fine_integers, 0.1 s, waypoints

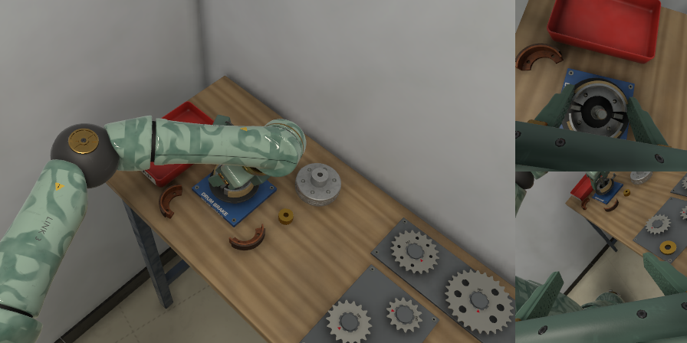R 392 -57 1081, 16 77 -62, 87 -41 -29, 110. L 599 427 884, -8 55 -83, 99 15 1, 71. Camera 279 -40 1673, 37 44 -82, 79 -61 3
39157,-5728,108072,-20619,-11171,-7333,11000,59910,42660,88417,-17208,-20108,-5354,7114

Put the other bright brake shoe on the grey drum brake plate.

39152,-5714,108074,-20614,-11180,-7333,11000,59877,42678,87722,-17178,-20006,-5275,6125
